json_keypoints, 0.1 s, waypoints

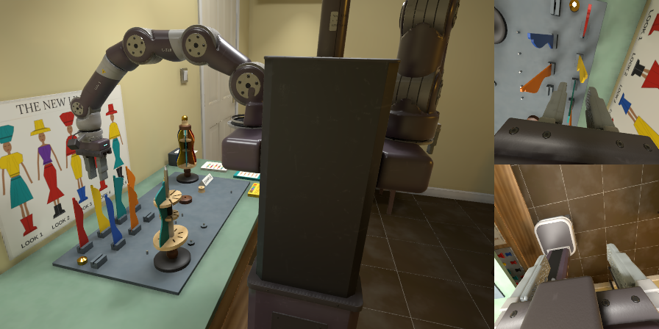R 303 -278 350, 0 0 -100, 0 -100 0, 94. L 26 692 235, 0 -1 -100, 0 100 -1, 32. Base. Camera -712 -6 621, 90 24 -35, 26 -96 2
{"right": {"points": [303.5, -278.4, 470.5, 303.4, -221.4, 350.5, 303.4, -335.4, 350.4]}, "left": {"points": [25.7, 693.9, 355.2, 25.9, 718.6, 234.9, 25.7, 666.4, 235.5]}, "base": [0.0, 0.0, 0.000]}

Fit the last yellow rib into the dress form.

{"right": {"points": [303.7, -279.2, 470.2, 303.6, -222.1, 350.2, 303.6, -336.1, 350.1]}, "left": {"points": [26.1, 695.4, 353.2, 26.4, 720.9, 233.1, 26.1, 668.7, 233.4]}, "base": [-0.4, 0.1, 0.000]}
